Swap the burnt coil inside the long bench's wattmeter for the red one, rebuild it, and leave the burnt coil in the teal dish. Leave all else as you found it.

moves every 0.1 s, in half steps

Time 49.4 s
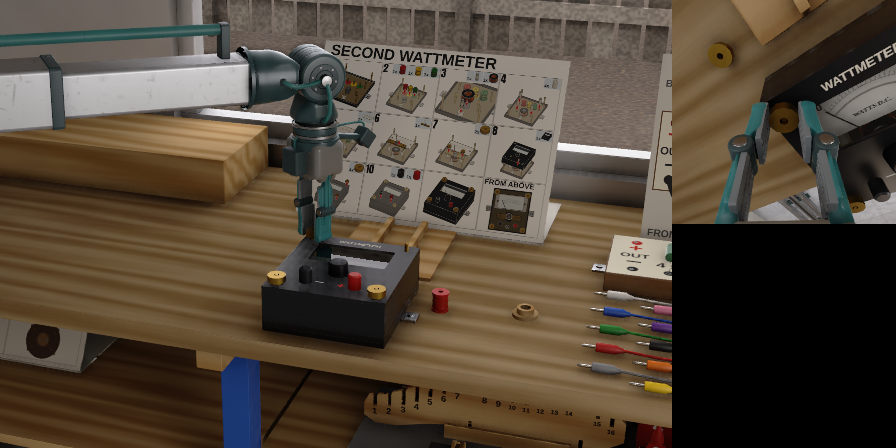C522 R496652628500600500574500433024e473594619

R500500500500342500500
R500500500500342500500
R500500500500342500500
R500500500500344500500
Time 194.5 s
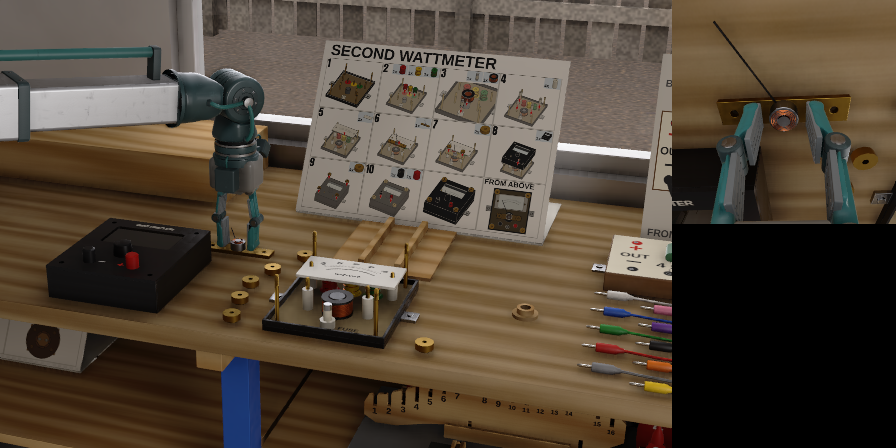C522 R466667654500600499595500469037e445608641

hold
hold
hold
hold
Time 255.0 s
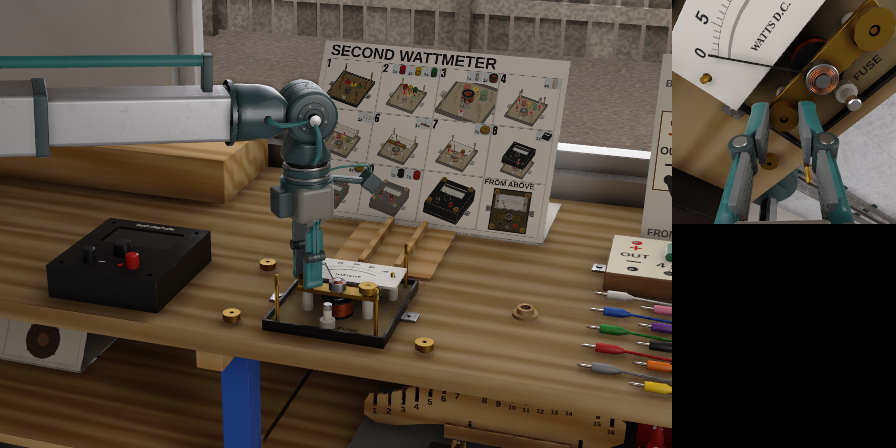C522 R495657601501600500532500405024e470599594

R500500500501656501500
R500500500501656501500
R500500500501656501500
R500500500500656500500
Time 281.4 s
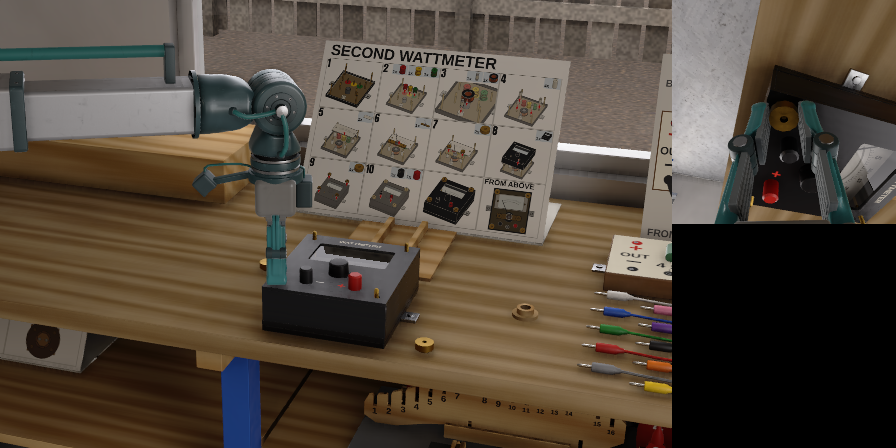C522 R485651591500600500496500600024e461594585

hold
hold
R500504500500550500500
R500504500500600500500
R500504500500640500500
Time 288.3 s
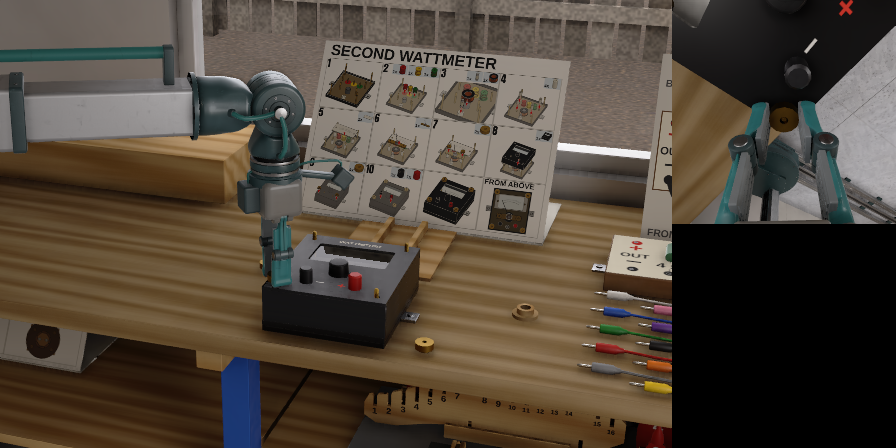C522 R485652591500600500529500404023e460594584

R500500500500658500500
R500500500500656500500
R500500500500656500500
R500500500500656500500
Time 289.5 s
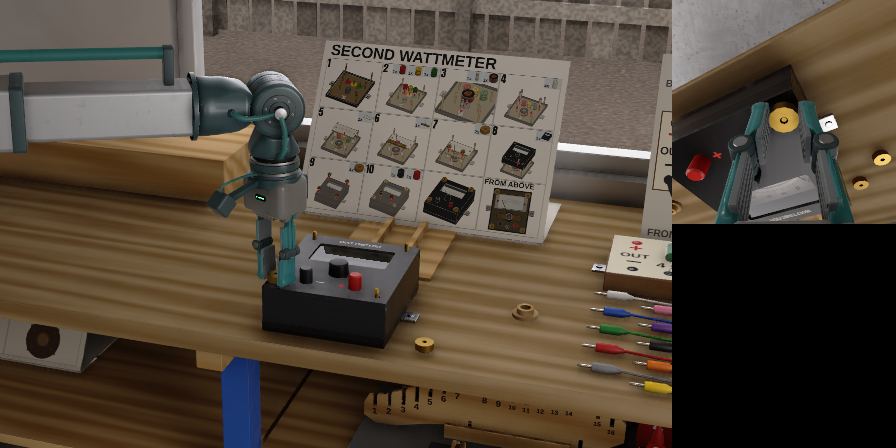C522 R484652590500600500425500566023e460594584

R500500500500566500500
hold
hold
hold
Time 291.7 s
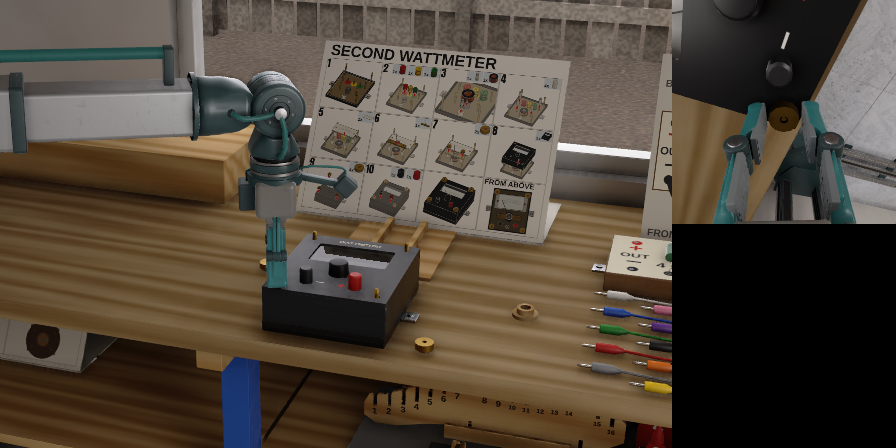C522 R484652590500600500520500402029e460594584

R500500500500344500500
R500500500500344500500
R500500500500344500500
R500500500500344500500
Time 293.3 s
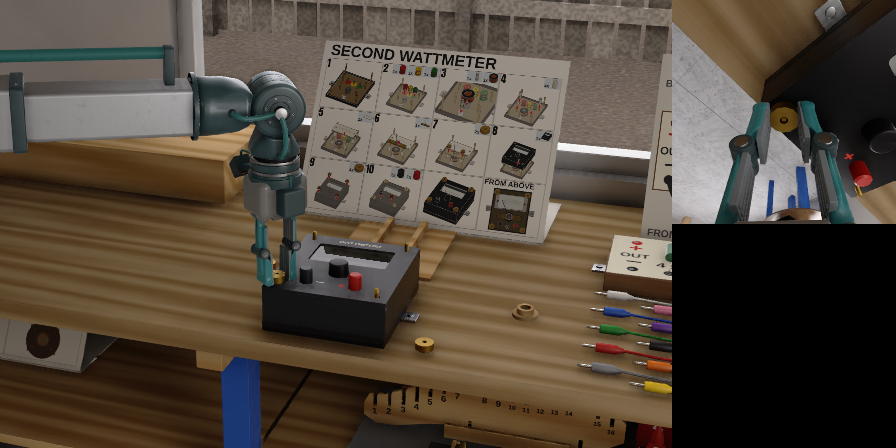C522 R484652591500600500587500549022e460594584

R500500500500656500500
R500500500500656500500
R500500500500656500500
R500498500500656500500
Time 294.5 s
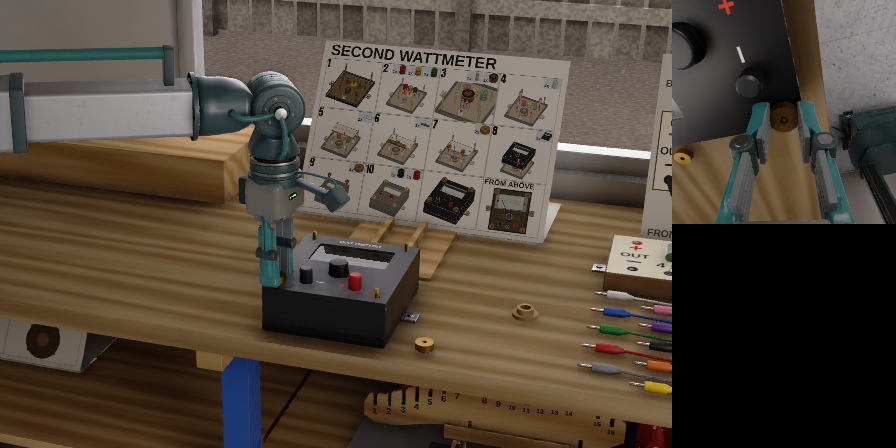C522 R485652591500600500453500412022e460594585

R500498500500658500500
R500498500500658500500
R500498500500658500500
R500498500500656500500
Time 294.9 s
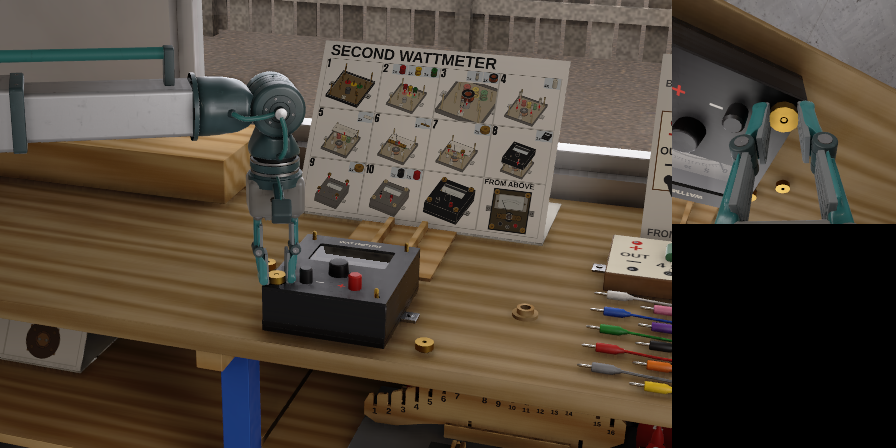C522 R485652590500600500400500494022e460594585

R500498500500656500500
R500498500500656500500
R500498500500650500510
R500498500500610500507
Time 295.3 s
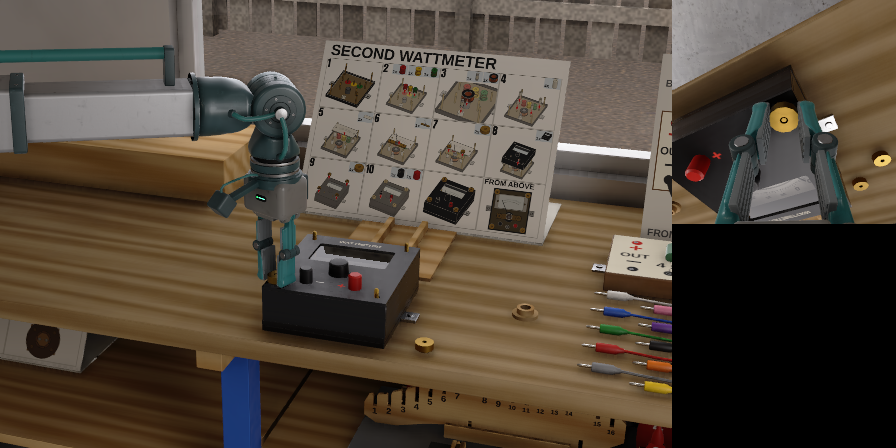C522 R484652590500600500425500566022e460594585

R500498500500558500500
R500498500500478500500
R500500500500412500500
R500500500500366500500
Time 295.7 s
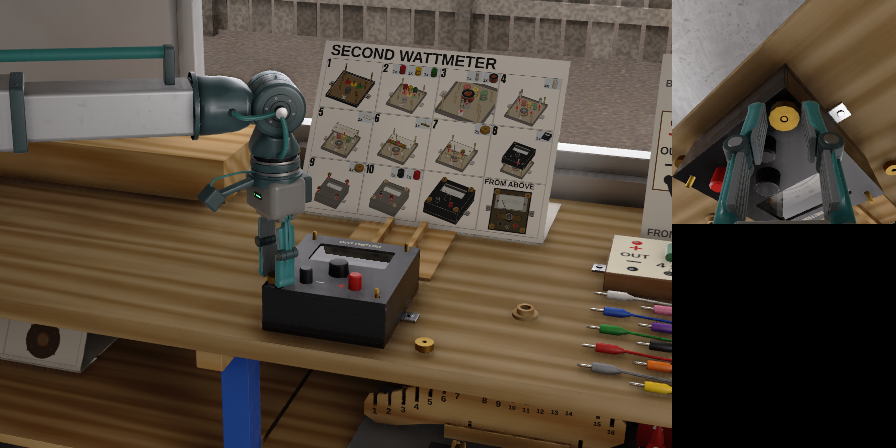C522 R485652591500600500437500578029e460594585

R500500500500350500500
R500500500500346500500
R500500500500344500500
R500500500500344500500
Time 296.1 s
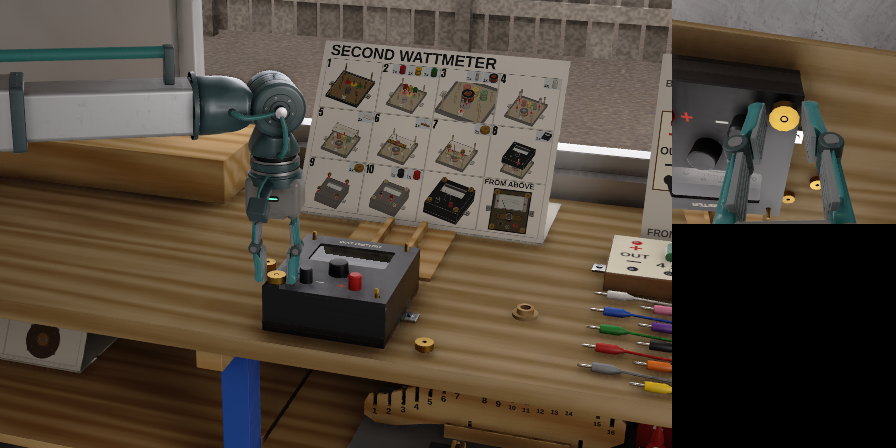C522 R485652591500600500400500502029e460594585

R500500500500344500500
R500500500500344500500
R500500500500344500500
R500500500500344500500
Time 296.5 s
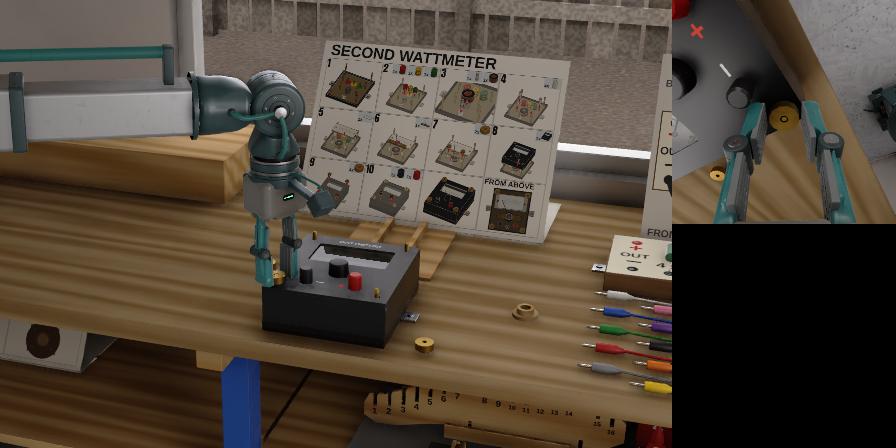C522 R485652591500600500436500423029e460594585

R500500500500344500500
R500500500500344500500
R500500500500344500500
R500500500500344500500
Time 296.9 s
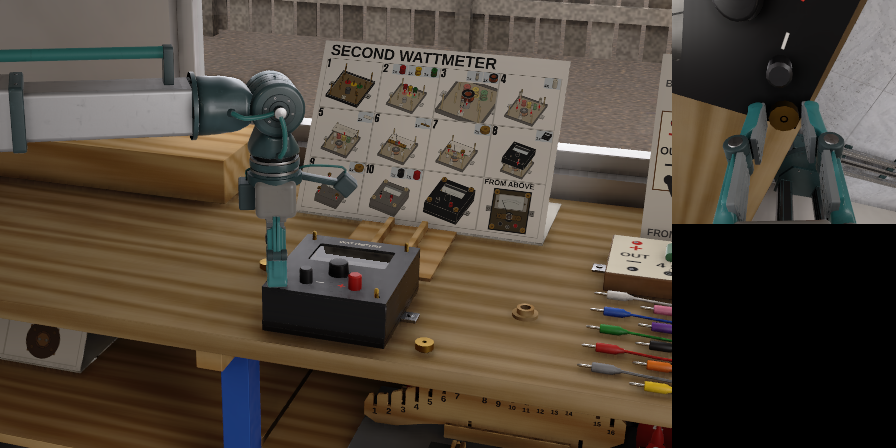C522 R485652591500600500520500402029e460594584

R500500500500344500500
R500500500500344500500
R500500500500344500500
R500500500500344500500
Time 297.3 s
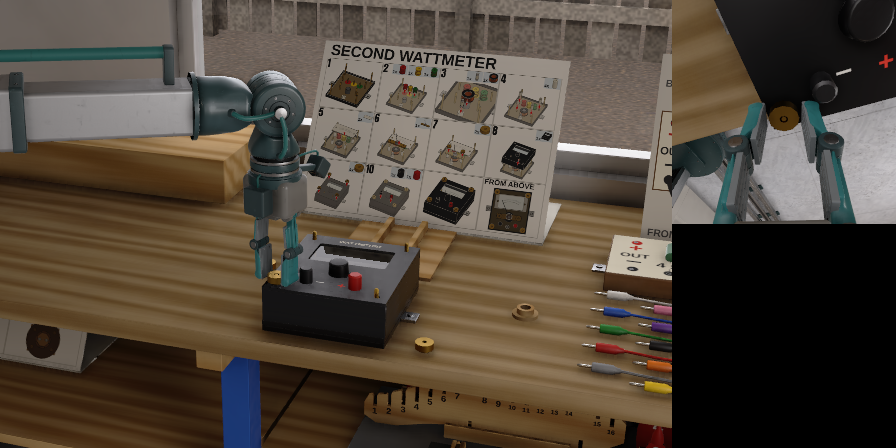C522 R485652591500600500589500454029e460594584

R500500500500344500500
R500500500500342500500
R500500500499342499500
R500500500499344499500
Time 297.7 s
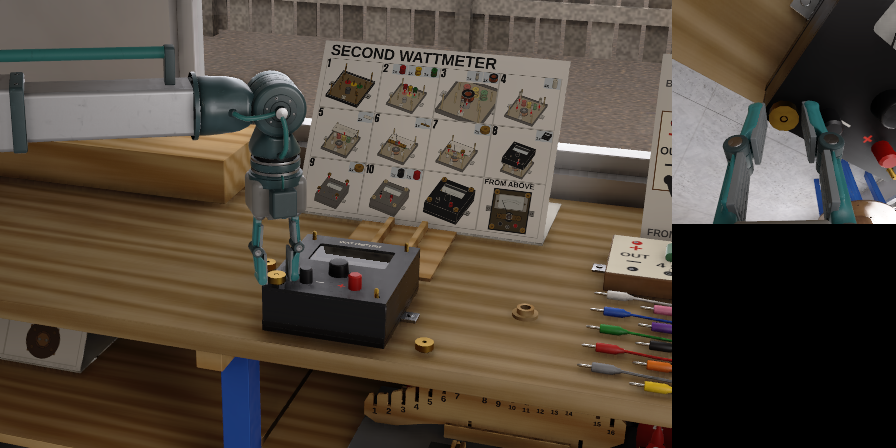C522 R485652591500600500591500541029e461594584

R500500500500352500484
R500500500500394500500
R500500500500442500500
hold
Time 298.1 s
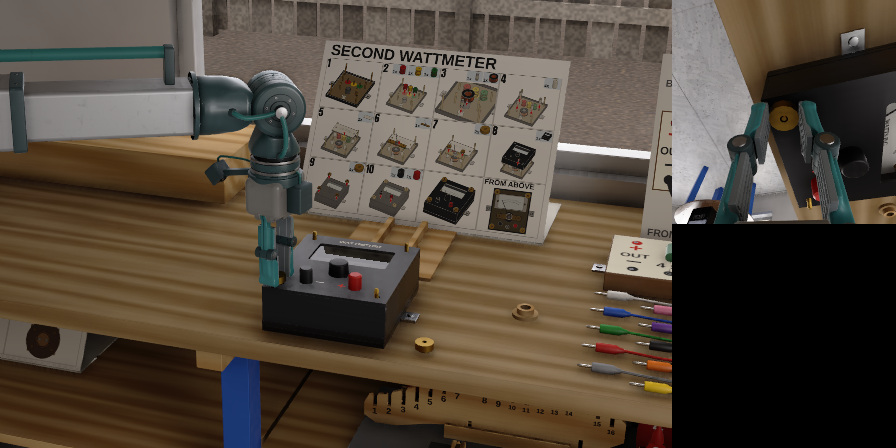C522 R485652591500600500546500589024e460594585

hold
hold
hold
hold
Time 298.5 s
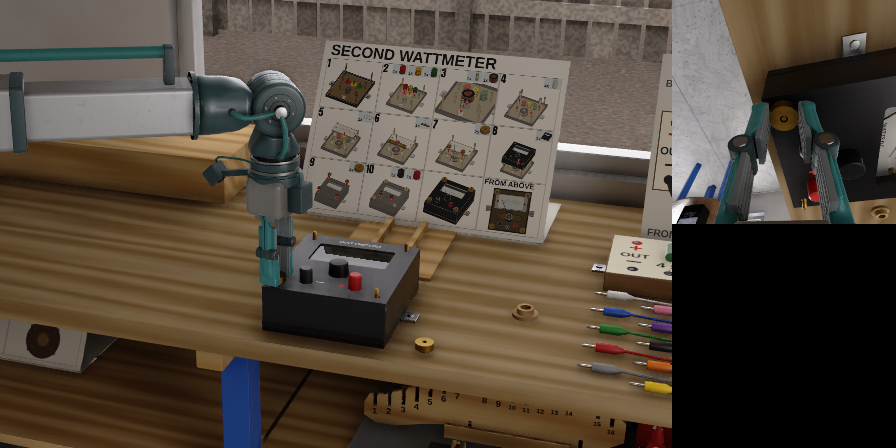C522 R485652591500600500544500590024e460594585

R500500500500546500500
R500500500500592500500
R500500500500630500500
R500500500500642500500
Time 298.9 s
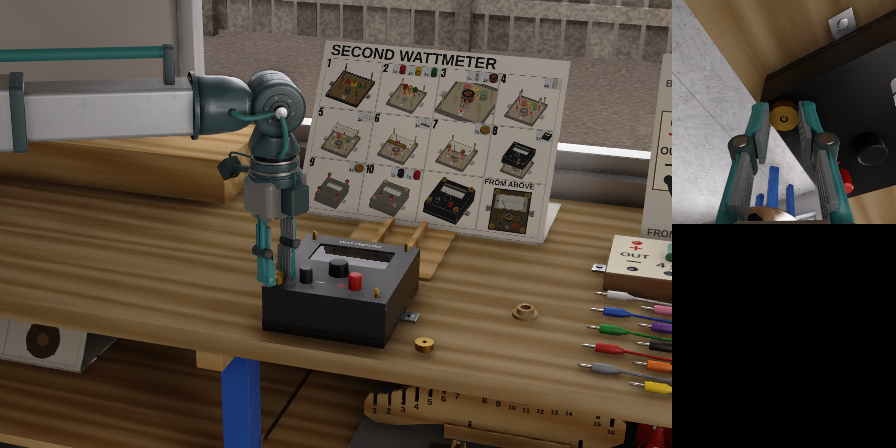C522 R485652591500600500575500566024e460594585

R500500500500644500500
R500500500500644500500
R500500500500646500500
R500500500500646500500
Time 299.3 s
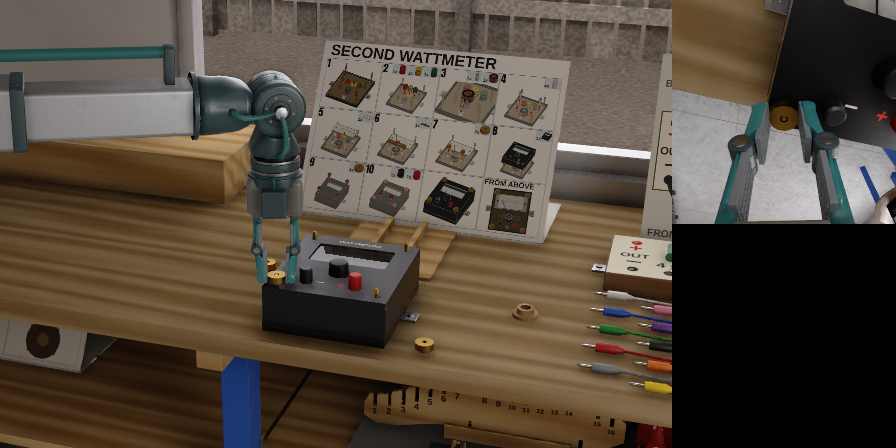C522 R485652591500600500599500489024e460594585

R500500500500646500500
R500500500500646500500
R500500500500646500500
R500500500500646500500
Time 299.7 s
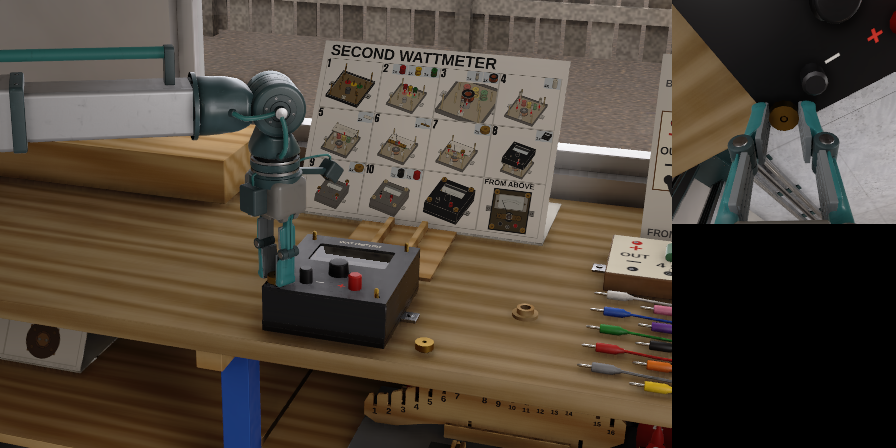C522 R485652591500600500558500419024e460594584

R500500500500646500500
R500500500500646500500
R500500500500646500500
R500500500500646500500
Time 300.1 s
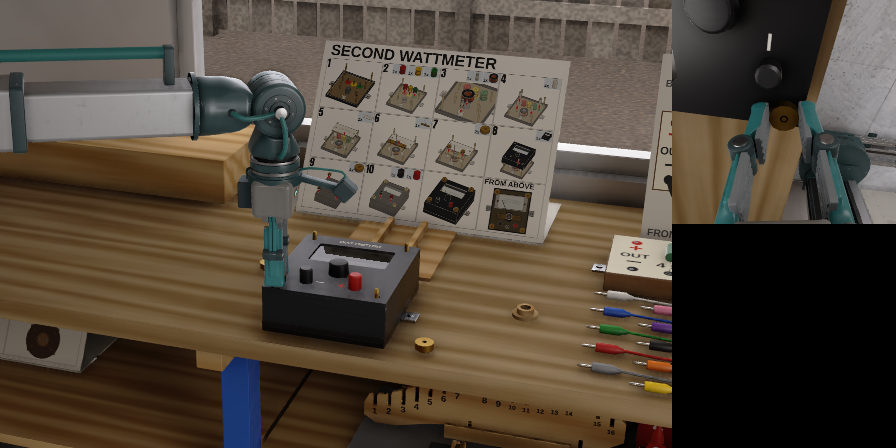C522 R485652591500600500479500402024e460594584

R500500500500646500500
R500500500500646500500
R500500500500646500500
R500500500500648500500
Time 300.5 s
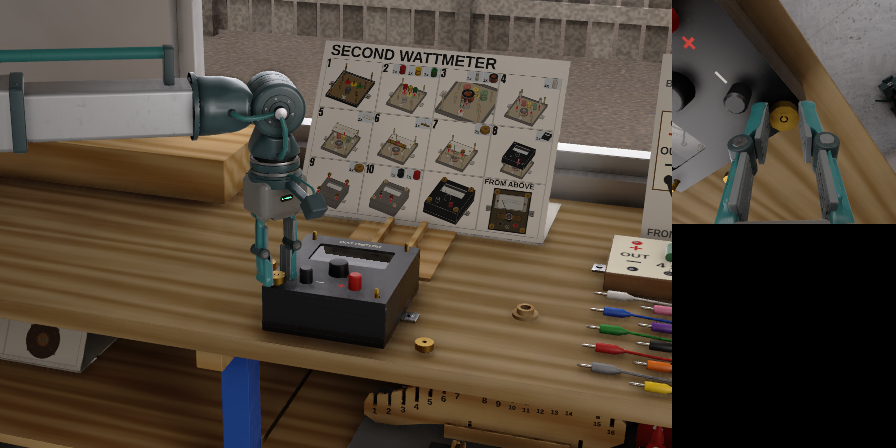C522 R485652591500600500414500449024e460594584

R500500500500648500500
R500500500500642500500
R500500500500602500500
hold
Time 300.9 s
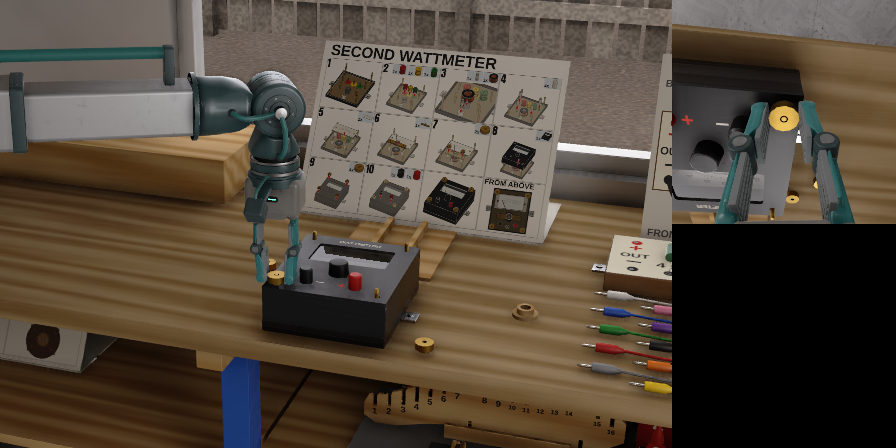C522 R485652591500600500403500523024e460594585

R500500500500522500500
hold
hold
hold
R500500500500502500510
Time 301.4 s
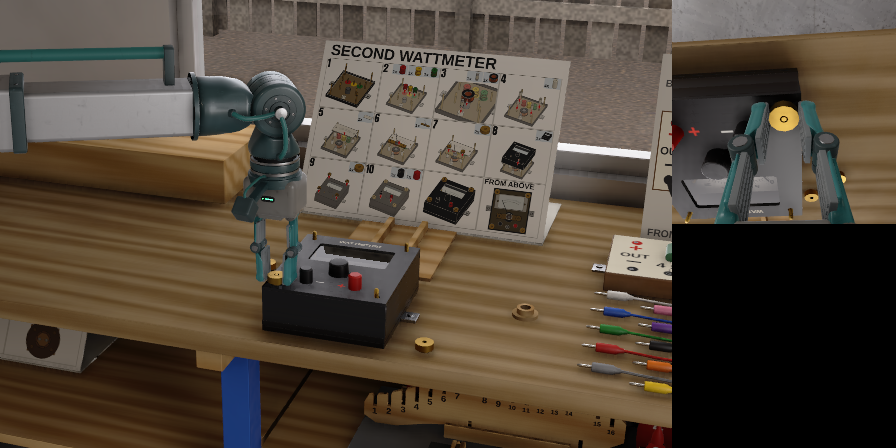C522 R485652591500600500405500532024e460594584

R500500500500502500505
hold
hold
R500500500500478500500
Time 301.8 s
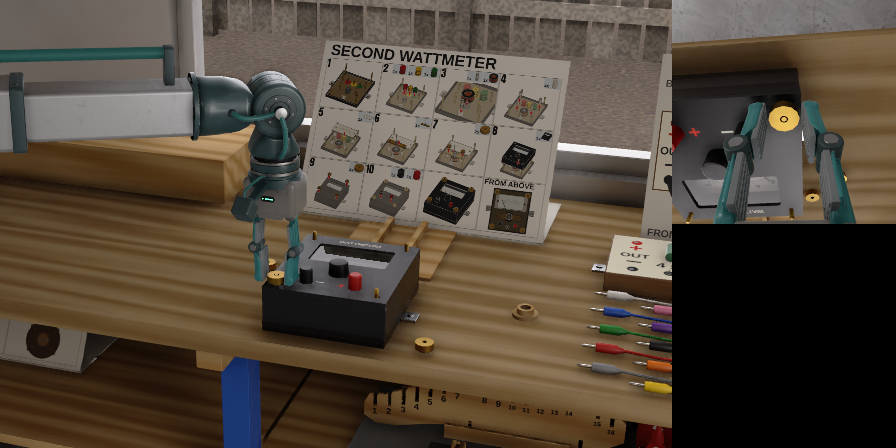C522 R485652591500600500405500532029e460594584

R500500500500436500500
R500500500500396500500
R500500500500374500500
R500500500500368500500
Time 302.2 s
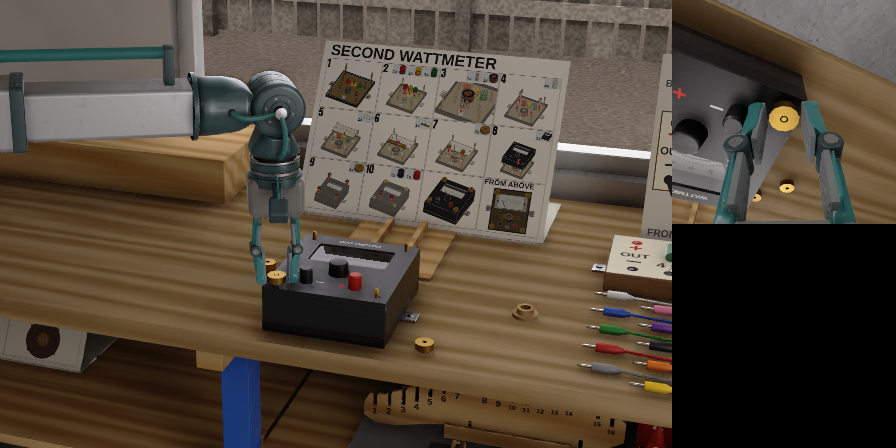C522 R485652591500600500401500486029e460594585

R500500500500366500500
R500500500500364500500
R500500500500364500500
R500500500500388500500
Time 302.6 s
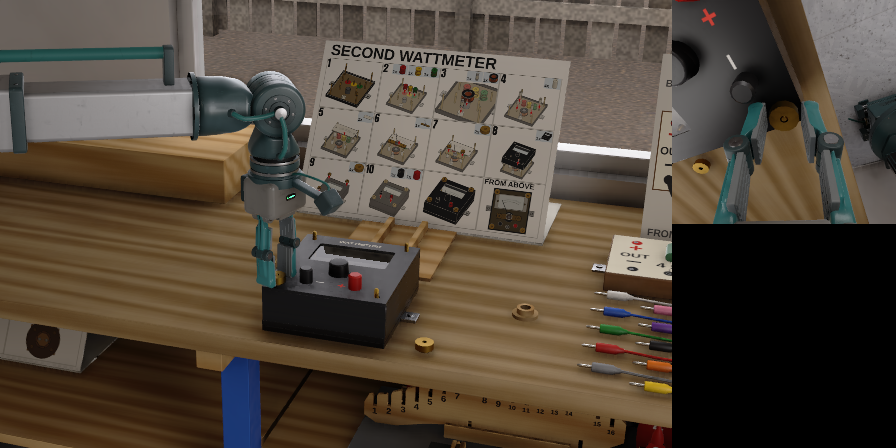C522 R485652591500600500446500416029e460594584

R500500500500430500500
R500500500500468500500
hold
R500500500500498500484
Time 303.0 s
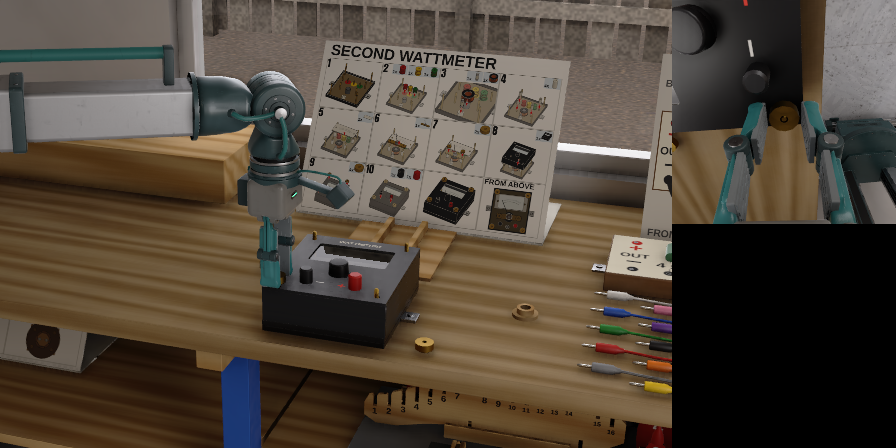C522 R485652591500600500466500406029e460594584

hold
hold
hold
hold
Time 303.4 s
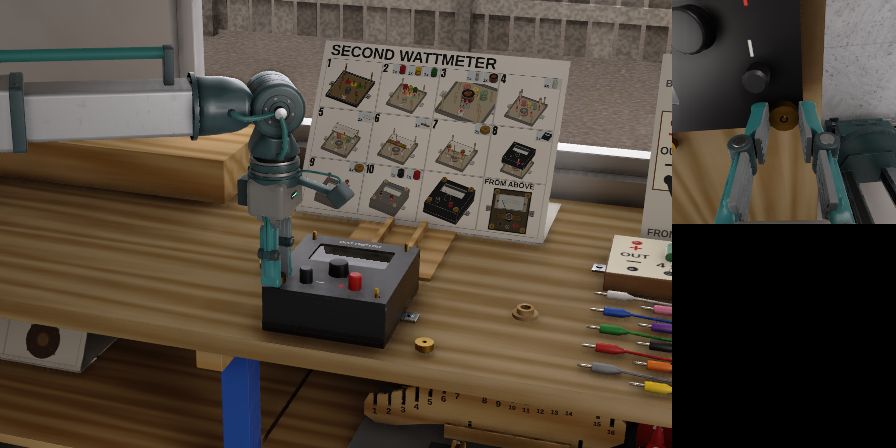C522 R485652591500600500466500406024e460594584

hold
hold
hold
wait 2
R500500500500544500500
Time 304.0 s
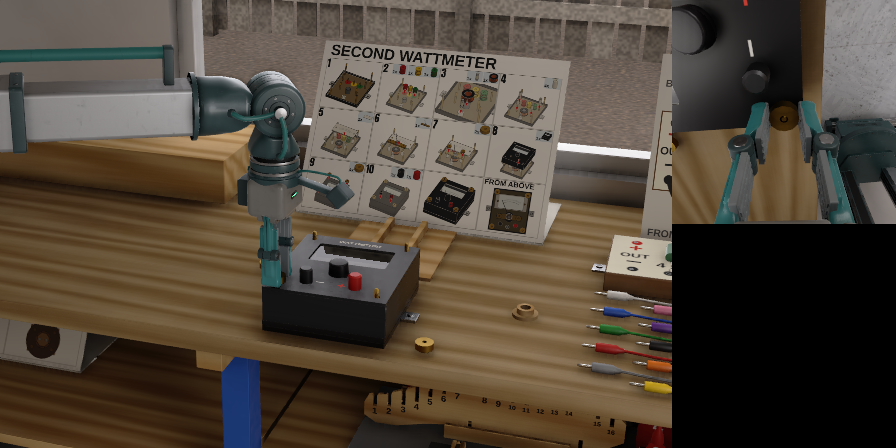C522 R485652591500600500466500406024e460594584

R500500500500586500500
R500500500500622500500
R500500500500632500500
R500500500500636500500
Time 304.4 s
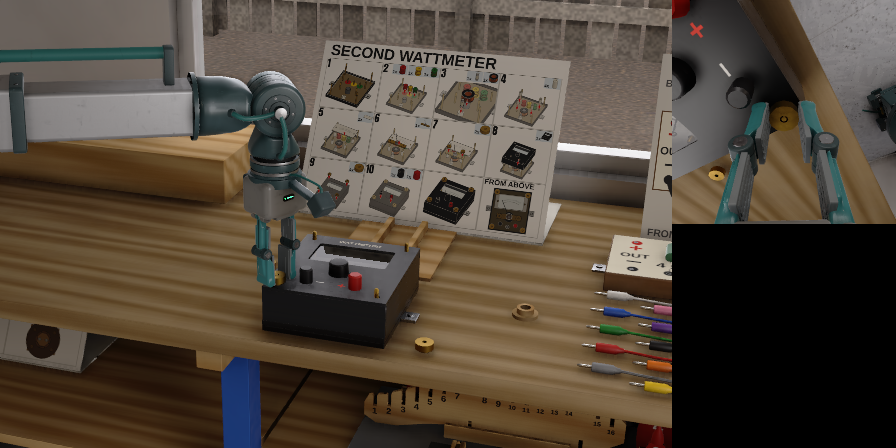C522 R484652591500600500428500430024e460594585

R500500500500640500500
R500498500500640500500
R500498500500632500500
R500498500500594500500
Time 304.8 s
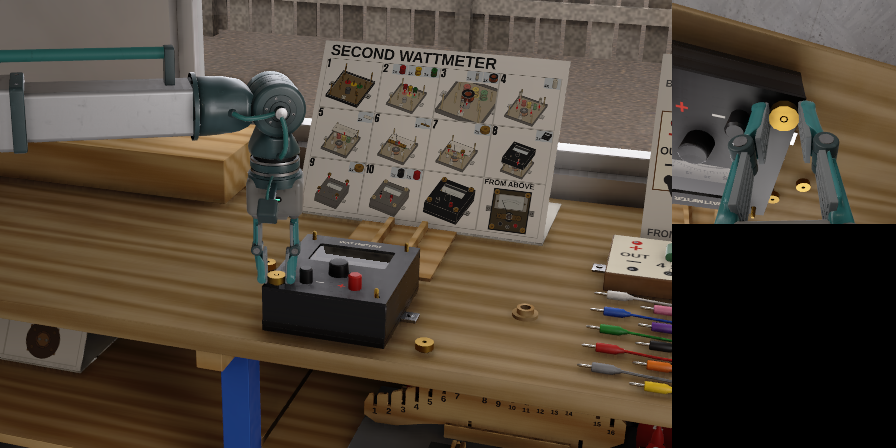C522 R485652591500600500400500501024e460594585

hold
R500500500500520500500
hold
hold
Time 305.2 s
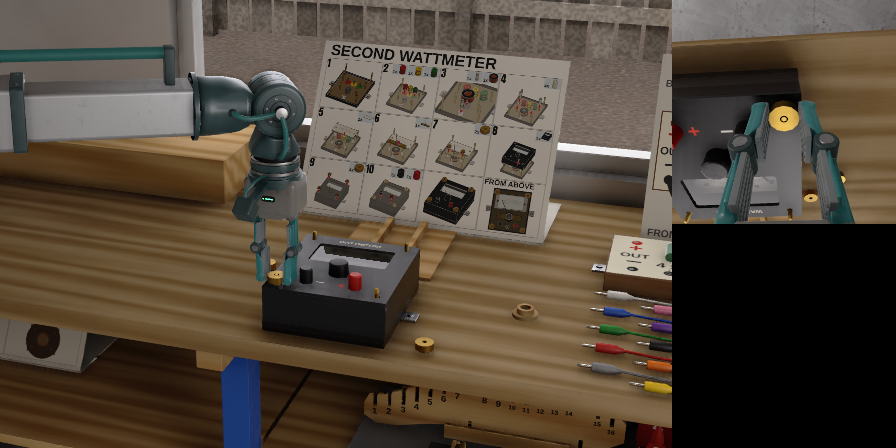C522 R485652591500600500405500532024e460594585

hold
R500500500500532500500
R500500500500556500500
R500500500500554500500
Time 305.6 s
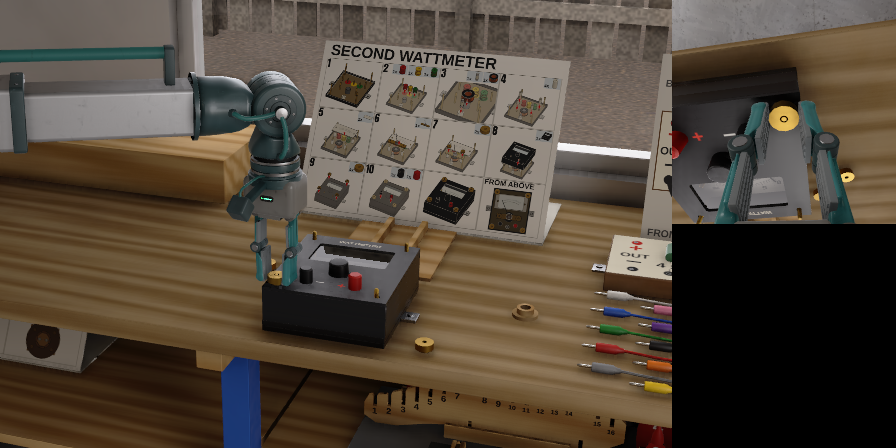C522 R485652591500600500410500544024e460594585

R500498500500532500500
hold
hold
hold
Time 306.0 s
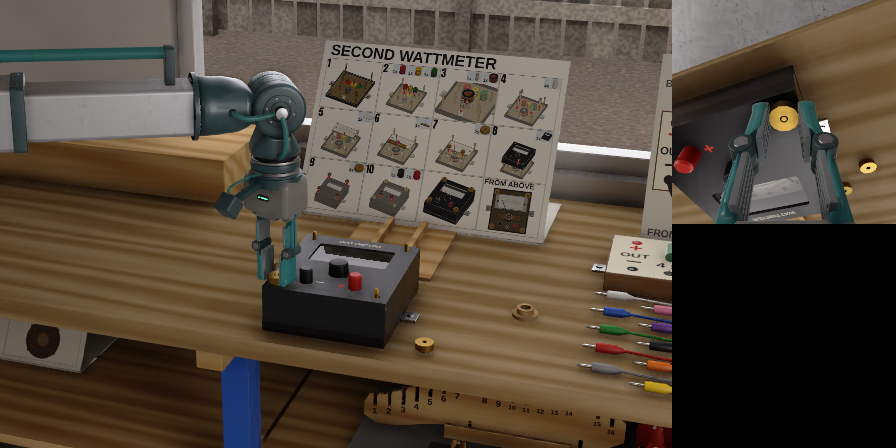C522 R485652591500600500417500556023e460594585

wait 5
R499498499500500500510
R499498499500500500506
hold
R500498500
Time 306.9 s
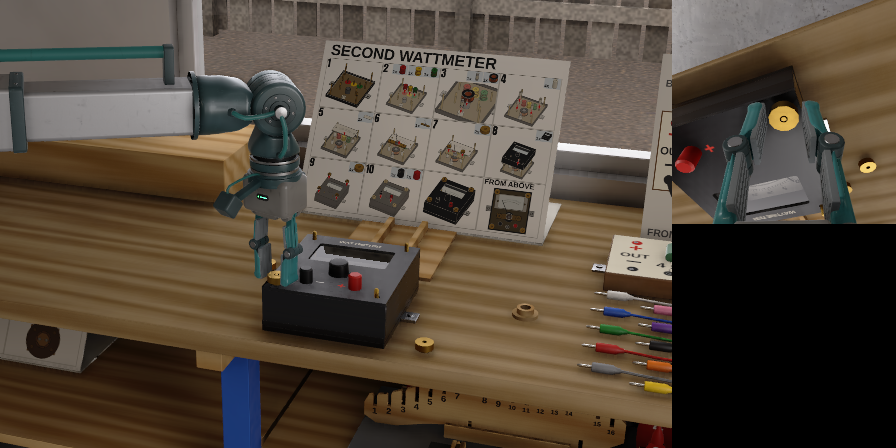C522 R484651590500600500417500556029e460594584

R500492500
R500480500
R500462500
R500446500
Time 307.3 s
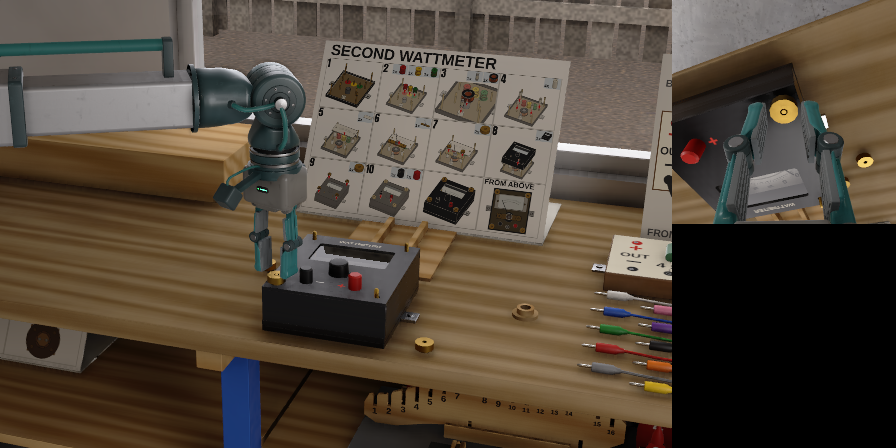C522 R484648590500600500417500556029e460592584

R503446517500476500500
R506464544500434500500
R513484577500394500500
R517496601500372500500
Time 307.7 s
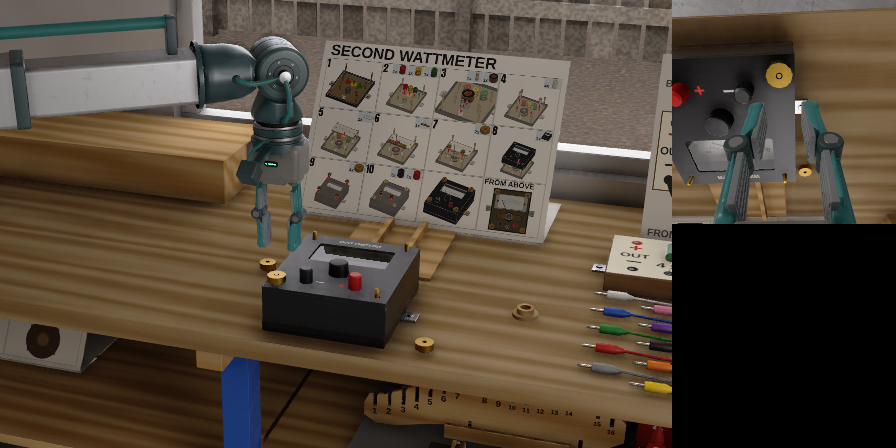C522 R486642598500600500402500521029e461586589

R516500615500364500508
R518502619500362500500
R516504621500362500500
R518508619500362500500
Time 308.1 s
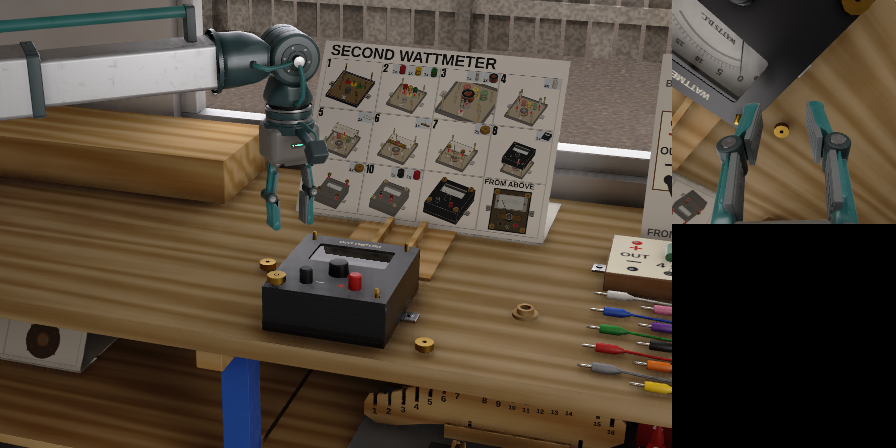C522 R488642618500600499416500445037e465586607

R518516619501362501500
R518524616501362501500
R516538612501362501500
R515554599501362499500
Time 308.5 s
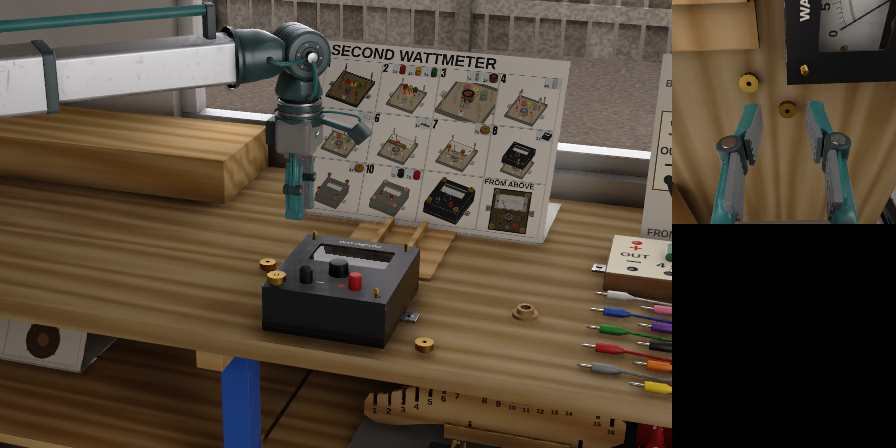C522 R491646637500600500480500402037e468589625

R511566578501362499500
R508570551500360500500
R504564527500384500500
R501556510500428500500
